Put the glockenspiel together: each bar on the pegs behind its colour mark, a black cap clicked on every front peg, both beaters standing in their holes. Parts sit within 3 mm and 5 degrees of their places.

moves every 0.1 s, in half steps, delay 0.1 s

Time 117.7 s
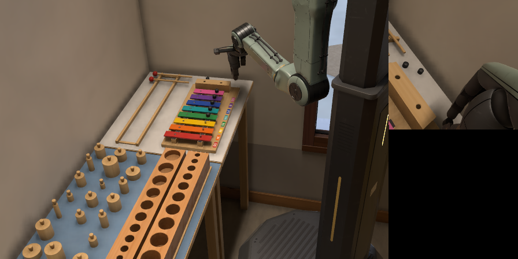C537 R512746662500600503490497599001t519542649i521571650m508552585r487549576e566699559

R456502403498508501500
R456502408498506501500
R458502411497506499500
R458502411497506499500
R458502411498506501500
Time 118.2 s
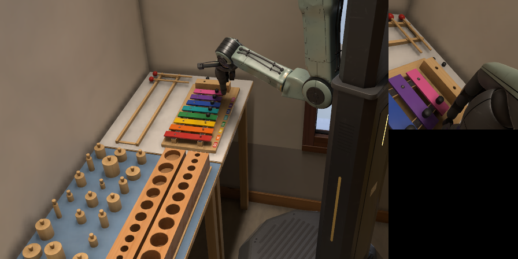C537 R500746636500600503497497600001t519542649i521571650m508552585r487549576e575698555

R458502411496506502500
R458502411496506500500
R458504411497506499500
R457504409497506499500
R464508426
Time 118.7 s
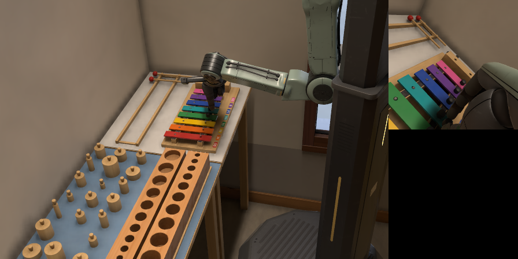C537 R489746612500600503503497600000t520542648i521570650m508552585r487549576e576698562

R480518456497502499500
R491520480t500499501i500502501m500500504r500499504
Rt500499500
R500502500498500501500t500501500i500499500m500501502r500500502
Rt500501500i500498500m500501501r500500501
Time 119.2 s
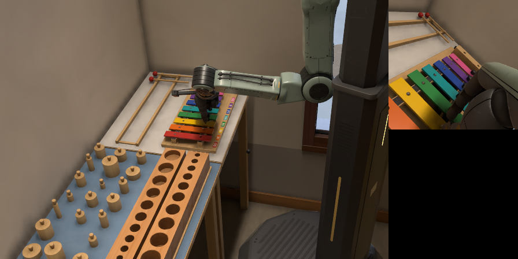C537 R484749601500600502506498600000t520543649i522571650m508552588r487548579e572699564

R500500500t500502500
Ri500499500m500500499r500500499
Rt500499500m500500501r500500501
Rt500498500i500501500
R501488502t500494500i500505500r500500501
